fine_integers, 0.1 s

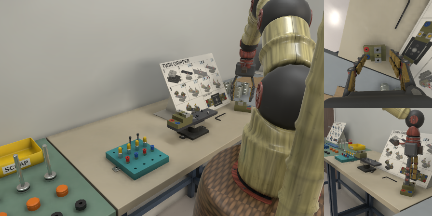R 358 -718 69, 0 -1 -100, 96 30 0, 76. Camera -35 507 504, 55 -74 -38, -80 -60 1
35799,-71809,6886,18627,25265,-82,7642

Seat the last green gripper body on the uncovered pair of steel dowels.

35852,-71859,4865,18624,25271,-68,7642
